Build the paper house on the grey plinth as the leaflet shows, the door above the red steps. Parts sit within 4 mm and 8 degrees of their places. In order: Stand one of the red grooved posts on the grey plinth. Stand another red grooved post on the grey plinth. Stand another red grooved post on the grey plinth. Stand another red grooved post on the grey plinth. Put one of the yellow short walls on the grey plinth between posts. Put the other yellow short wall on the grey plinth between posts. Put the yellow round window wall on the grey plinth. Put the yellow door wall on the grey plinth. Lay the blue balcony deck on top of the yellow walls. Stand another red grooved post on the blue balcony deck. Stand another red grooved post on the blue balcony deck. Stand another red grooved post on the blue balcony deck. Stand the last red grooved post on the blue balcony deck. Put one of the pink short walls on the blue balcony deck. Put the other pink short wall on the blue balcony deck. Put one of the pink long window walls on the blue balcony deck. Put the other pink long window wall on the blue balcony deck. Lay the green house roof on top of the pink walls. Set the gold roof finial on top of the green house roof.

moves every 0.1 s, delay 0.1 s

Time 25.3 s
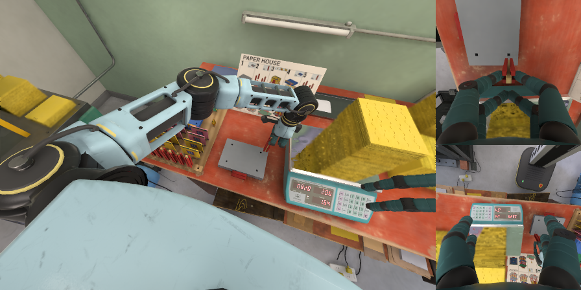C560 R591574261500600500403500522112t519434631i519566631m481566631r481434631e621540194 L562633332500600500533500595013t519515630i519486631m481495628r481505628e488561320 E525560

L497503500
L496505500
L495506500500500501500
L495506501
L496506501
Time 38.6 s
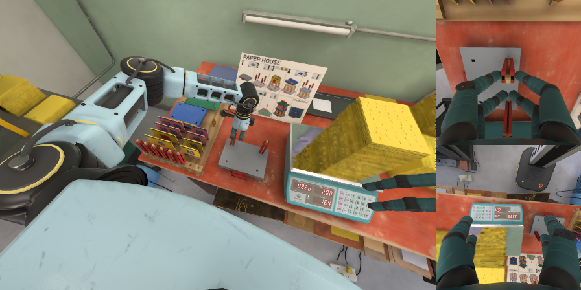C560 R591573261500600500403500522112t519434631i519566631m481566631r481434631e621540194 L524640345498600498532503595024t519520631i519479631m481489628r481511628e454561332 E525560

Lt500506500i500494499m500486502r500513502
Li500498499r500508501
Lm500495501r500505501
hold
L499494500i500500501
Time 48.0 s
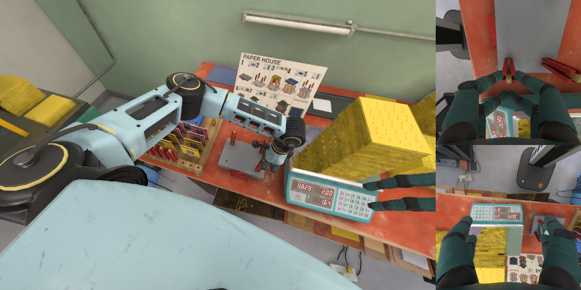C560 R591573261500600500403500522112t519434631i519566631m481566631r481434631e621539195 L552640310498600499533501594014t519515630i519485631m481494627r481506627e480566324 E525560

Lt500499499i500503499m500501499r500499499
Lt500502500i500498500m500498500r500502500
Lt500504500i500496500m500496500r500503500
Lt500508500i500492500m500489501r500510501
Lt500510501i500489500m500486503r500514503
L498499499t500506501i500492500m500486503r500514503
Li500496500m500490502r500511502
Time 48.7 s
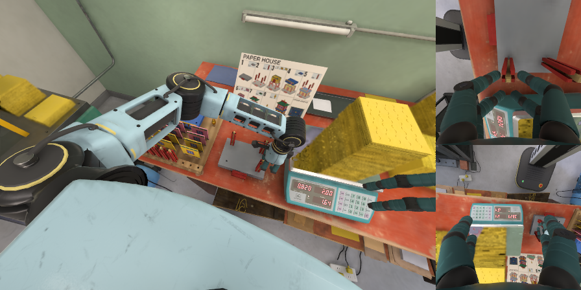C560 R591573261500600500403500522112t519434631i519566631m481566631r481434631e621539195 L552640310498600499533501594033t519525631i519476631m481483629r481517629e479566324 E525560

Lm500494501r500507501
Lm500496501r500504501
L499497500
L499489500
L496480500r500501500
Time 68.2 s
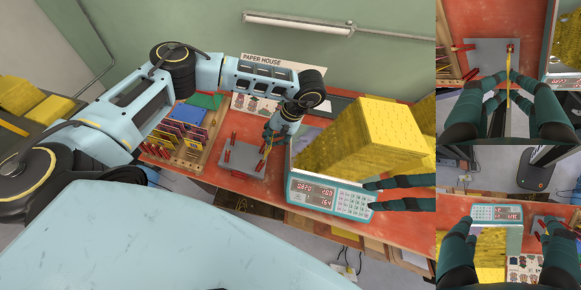C560 R591573261500600500403500522112t519434631i519566631m481566631r481434631e621540195 L551615323496600502594505467000t519506630i519493630m481493631r481507630e477551327 E525560

L499507499
L499505500
L499503500
hold
hold
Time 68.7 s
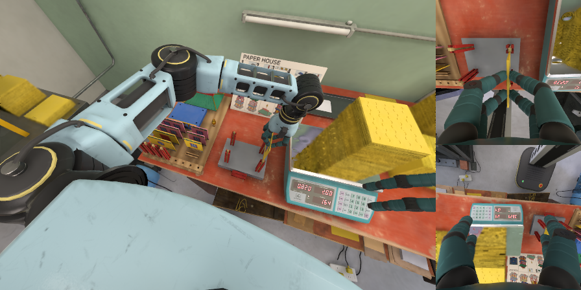C560 R591573261500600500403500522112t519434631i519566631m481566631r481434631e621540195 L551617323496600502594505467000t519506630i519493630m481493631r481507630e477552327 E525560

hold
L498507499
L498515499
L498526499
L498533500
L498538500
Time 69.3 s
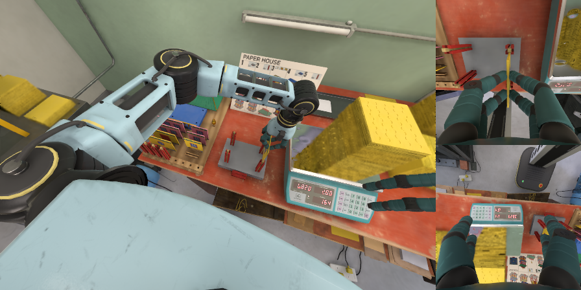C560 R591573261500600500403500522112t519434631i519566631m481566631r481434631e621540195 L551623323495600502594505467000t519506630i519493630m481493631r481507630e478555326 E525560

L499539499
L499535499
L499530499
L498523499
L498517499
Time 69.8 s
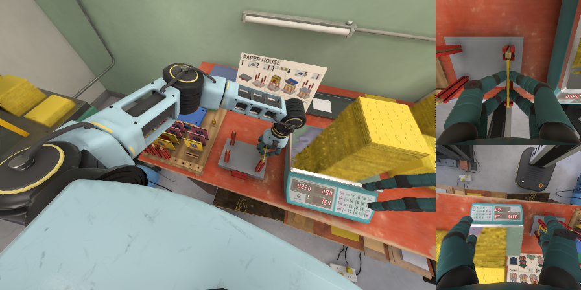C560 R591573261500600500403500522112t519434631i519566631m481566631r481434631e621540195 L551637323495600501594505467000t519506630i519493630m481493631r481507630e479562325 E525560

L498510500
hold
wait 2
Lt500491496i500516492m500516492r500485492
L499500499t500501500i500500501m500500501r500500501
Lt500502500i500498500m500498500r500502500
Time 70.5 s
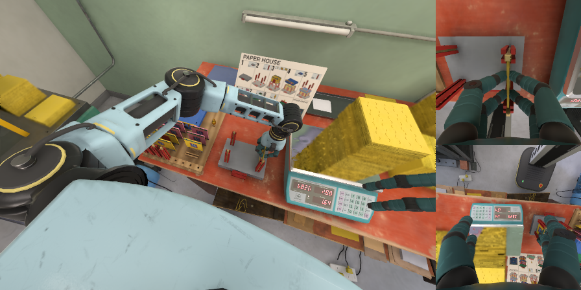C560 R591573261500600500403500522112t519434631i519566631m481566631r481434631e621540195 L551640323496600502594505467000t519507630i519492631m481492631r481507631e479563324 E525560

Lt500504500i500496500m500496500r500504500
Lt500510500i500490499m500490499r500510499
Lt500511500i500489499m500489499r500511499
Lt500508500i500493500m500492500r500508500
Lm500497500
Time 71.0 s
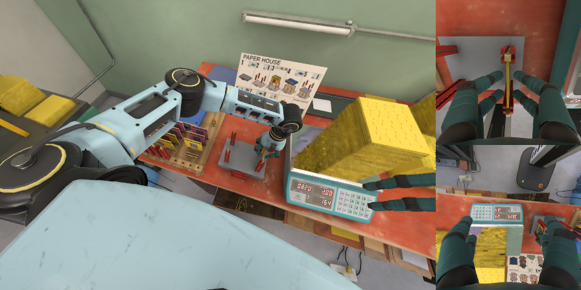C560 R591573261500600500403500522112t519434631i519566631m481566631r481434631e621540195 L551640323496600502594505467021t519519630i519481630m481482631r481518630e479563324 E525560

L498495500t500500501r500501501
L498489500
L496479500
L491471501500499500500
L483469503500494499500
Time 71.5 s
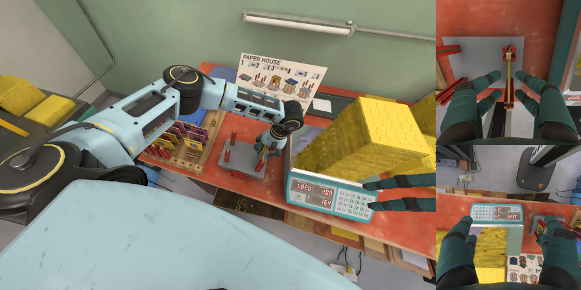C560 R591573261500600500403500522112t519434631i519566631m481566631r481434631e621540195 L550635323496600502594505468022t519519631i519481631m481481631r481519631e478561326 E525560

L473474505500487499500
L464482507500481500500
L459488508500478500500
L457492509500476500500
L456494509499475500500
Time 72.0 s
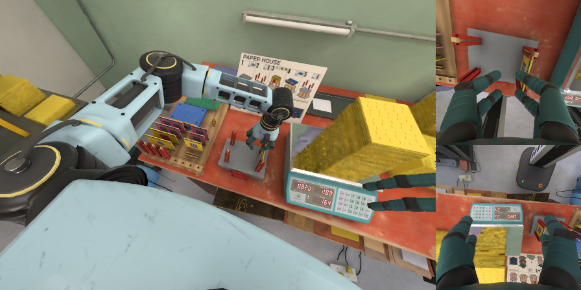C560 R591573261500600500403500522112t519434631i519566631m481566631r481434631e621540195 L539627326497600502599503487022t519519631i519481631m481481631r481519631e468557330 E525560

L456495509499475500500
L456496508500475500500
L456497508500475500500
L455498509500475500500
L455499509500475500500
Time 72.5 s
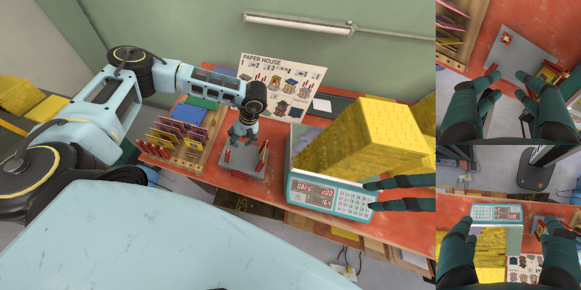C560 R591573261500600500403500522112t519434631i519566631m481566631r481434631e621540195 L521626330498600501597502524022t519519631i519481631m481481631r481519631e447555333 E525560

L455501509500476500500
L456502508500476500500
L456504508500476500500
L457505509500475500500
L457506509500475500500
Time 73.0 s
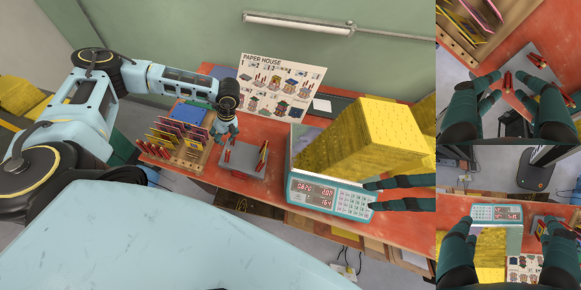C560 R591573261500600500403500522112t519434631i519566631m481566631r481434631e621540195 L504627333498600500583501555022t519519631i519481631m481481631r481519631e430555330 E525560

L457508508500476500500e462498486
L457509508500476500500
L457510508500476500500
L457510508500476500500
L458510508500476499500
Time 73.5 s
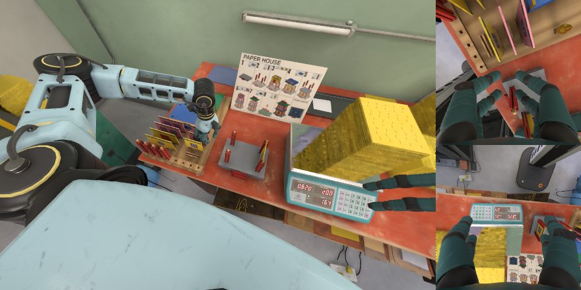C560 R591573261500600500403500522112t519434631i519566631m481566631r481434631e621540195 L487630337499600500561501580022t519519631i519481631m481481631r481519631e415555323 E525560

L458510508500476499500
L461511508500477500500
L466512507500480500500
L475514504501486500500
L485514502501492500500
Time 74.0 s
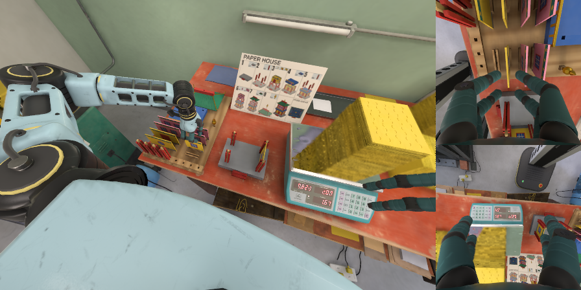C560 R591573261500600500403500522112t519434631i519566631m481566631r481434631e622540195 L473635340500600500535500594022t519519631i519481631m481481631r481519631e404556316 E525560

L493512500
L497508499
hold
hold
hold
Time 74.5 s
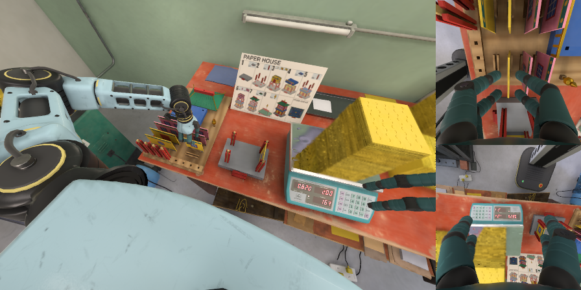C560 R591573261500600500403500522112t519434631i519566631m481566631r481434631e621540195 L471638341500600500532500595022t519519631i519481631m481481631r481519631e404556315 E525560

hold
hold
hold
L501500499
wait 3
L500505499t500494500i500504501m500504501r500495500
L500511499
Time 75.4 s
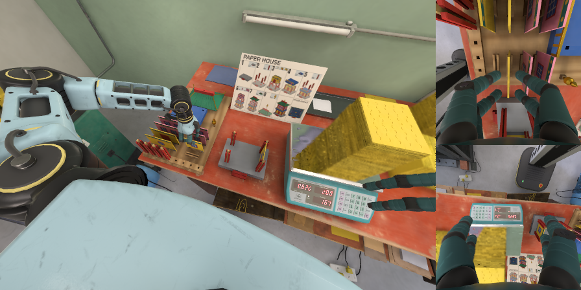C560 R591573261500600500403500522112t519434631i519566631m481566631r481434631e621540195 L471639340500600500532500595020t519518631i519481631m481482631r481518631e404557315 E525560

L500515499t500494500i500505500m500505500r500495500
L500515500t500494500i500506500m500506500r500495500
L500511500500500500500t500494500i500506500m500506500r500495500
L500507500t500494500i500506500m500506500r500495500
L500504499t500495500i500506500m500506500r500495500
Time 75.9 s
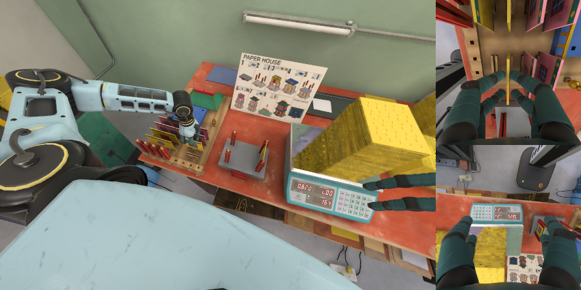C560 R591573261500600500403500522112t519434631i519566631m481566631r481434631e621540195 L472644341500600500532500595003t519508632i519489631m481489631r481511631e406558316 E525560

L500503499t500499500i500506500m500506500r500495500
Lt500499499i500501499m500501499r500495500
L499501499t500493497i500508496m500508496r500494497
Lt500484492i500519489m500519489r500482490
L499499499t500479488i500530481m500530481r500473482
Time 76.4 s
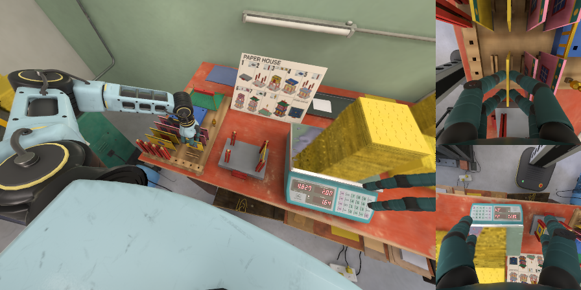C560 R591573262500600500403500522112t519434631i519566631m481566631r481434631e621540195 L472644341500600500532500595000t519506631i519491631m481491631r481507631e406558317 E525560

L499492499t500478487i500531480m500531480r500472481
L500482499t500479488r500473482
L501469499
L502458499
L506448498500501500500e496485498
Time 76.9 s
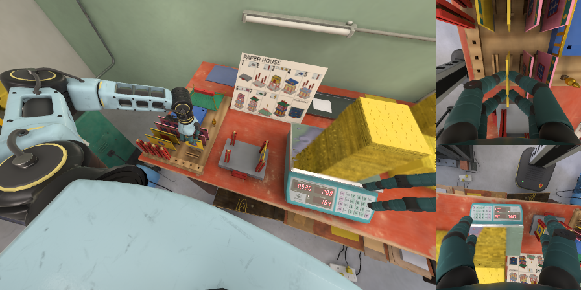C560 R591573261500600500403500522112t519434631i519566631m481566631r481434631e621540195 L472637341500600500532500595000t519505631i519492631m481492631r481506630e404556315 E525560

L510443498500503500500e500484501
L513450497499510501500
L513460498499517501500
L515470497499522501500
L516475497499525501500
